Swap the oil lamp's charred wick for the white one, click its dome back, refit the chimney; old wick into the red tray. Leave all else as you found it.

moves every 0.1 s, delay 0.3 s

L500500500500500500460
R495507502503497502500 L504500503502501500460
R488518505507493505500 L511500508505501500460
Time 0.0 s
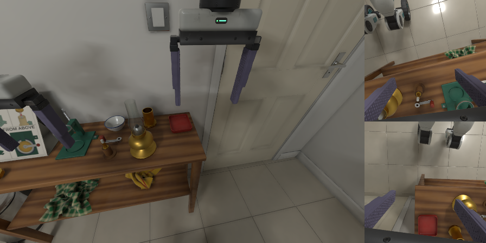C540 R514545321500600500400500494128e579490285 L410568305500600500400500494128e376499238

R484525508510490506500 L518499512507502500500
R483527509512488507500 L521499514509503499500
R482527509512488507500 L523499516511503499466
R481527508512488507500e511510503 L525498518511503500500
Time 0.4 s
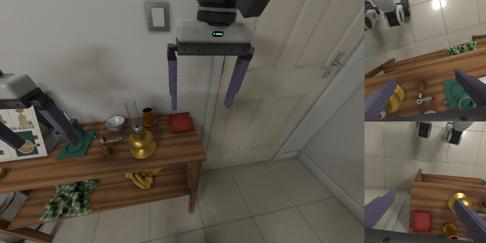C540 R511550323495600507401496486128e581491286 L413568308500600505400500495120e376498239

R481527508512488508500e511510503 L525498518511503500500
R482527508511488508500 L525499518511503499500
R481526507511488508500 L526499517511503499500
R481526507512489507500 L526498517511503499500
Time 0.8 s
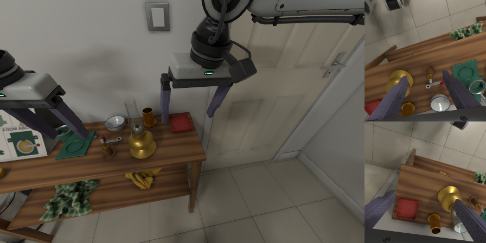C540 R502562327482596523406490467128e586496288 L424567315500598521400500500076e378496241

R482526507512489507500 L525497517512503499500
R481526507512488508500 L525498517512503499500
R481525507512488508500 L525498517511503499500
R482525507512488507500 L525498517511503499500e509497511
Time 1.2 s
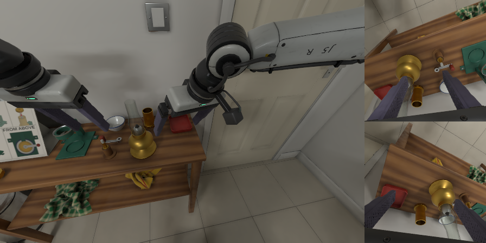C540 R494574330466587535415488448128e589503290 L435566323503593537400501504076e382492244

R481525506512488507500 L523498516510503499500e505503514
R481525506512489508500 L520498514509503500500e503506515
R481525506512489508500 L517498512508502500500e502506513
R481525506512488507500 L514498509506501499500e502505510
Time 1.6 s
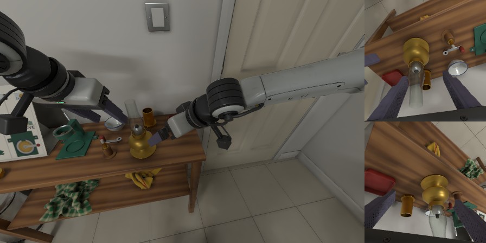C540 R485586333450576542428490431128e591512294 L446566330505585552400501509076e387489248

R483522506511489507500 L508499505504501499500e501503506
R486519505510491506500 L503500502
R491513503507494504500
hold
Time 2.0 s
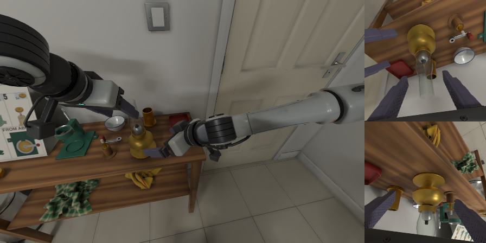C540 R477597335434562543443496418128e591528298 L453564335507579561401500512076e389491254

hold
hold
R498501501500500500500 L500500501
R489505507 L501503508e500507508
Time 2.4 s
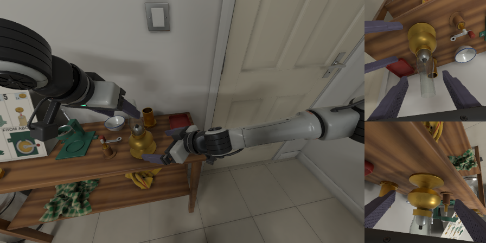C540 R474602336428555543449500414128e592540299 L454565335507579561401500512076e389491254

R478509512500500500492 L502506516500500500475e500512516
R470512517 L501508521e503510517
R467513519 L502508522
R470510517 L503506520
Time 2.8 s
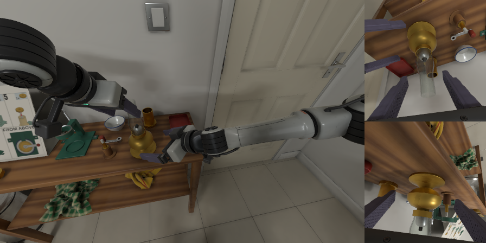C540 R470603338428555543449500414128e590540300 L454566338507579561401500512076e388492256

R475507515 L502504517
R481504511 L501502512
R487502507 L501501508
R494500504 L501501504
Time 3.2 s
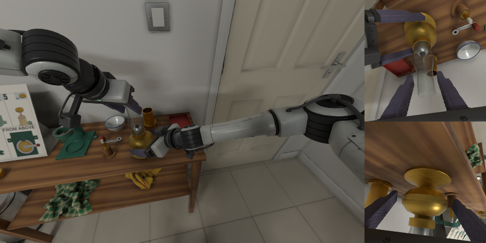C540 R457608346428555542449500414120e576544304 L455569347507579561401500512051e391495263

hold
L500500500
R500500500500500500472 L500500500500500500483
hold
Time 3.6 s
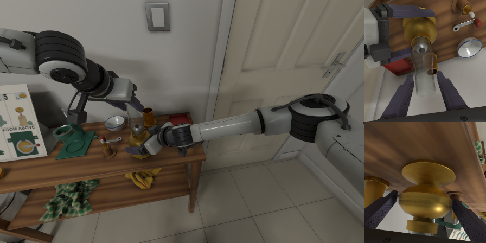C540 R452609349428555543449500414120e569544305 L456569350507579561401500512051e393496265

hold
hold
hold
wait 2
L500500500500500500495
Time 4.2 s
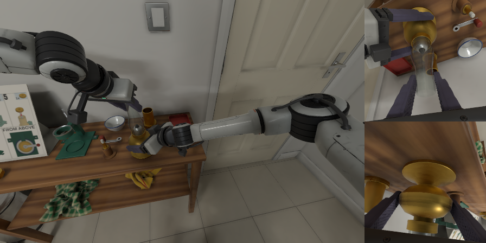C540 R452609349428555543449500414102e568544305 L455569350507579561401500512037e393496265

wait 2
L500491500
L500482500
L500472500e495502496
L499466502e494504497
L492466510e498500497
